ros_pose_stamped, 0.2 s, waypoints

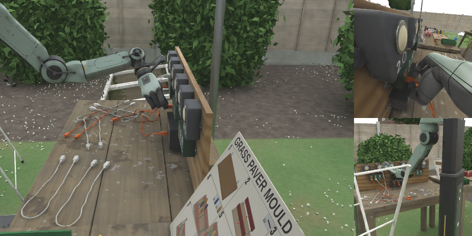R 676 -359 129, 37 -37 -85, -61 -79 8, 2, tips 24 40 129, 25 69 131, 8 54 75, -14 52 67. Base. Camera -85 -1376 613, 58 72 -38, 79 -62 3
pose: {position: {x: 0.6756, y: -0.3593, z: 0.1294}, orientation: {x: 0.914, y: -0.303, z: 0.241, w: 0.121}}
gripper: {position: 0.0021}
thumb: {thumb_x: 0.0237, thumb_y: 0.0403, thumb_z: 0.1287}
index: {index_x: 0.0252, index_y: 0.0689, index_z: 0.1308}
middle: {middle_x: 0.0083, middle_y: 0.0541, middle_z: 0.0750}
ring: {ring_x: -0.0136, ring_y: 0.0523, ring_z: 0.0667}
base: {forward: 0.0000, left: 0.0000, turn_left: 0.000}

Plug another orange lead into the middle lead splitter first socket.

pose: {position: {x: 0.6772, y: -0.3608, z: 0.1293}, orientation: {x: 0.914, y: -0.305, z: 0.237, w: 0.123}}
gripper: {position: 0.0000}
thumb: {thumb_x: 0.0251, thumb_y: 0.0558, thumb_z: 0.1212}
index: {index_x: 0.0276, index_y: 0.0529, index_z: 0.1208}
middle: {middle_x: 0.0083, middle_y: 0.0545, middle_z: 0.0749}
ring: {ring_x: -0.0146, ring_y: 0.0523, ring_z: 0.0662}
base: {forward: 0.0002, left: 0.0000, turn_left: 0.000}
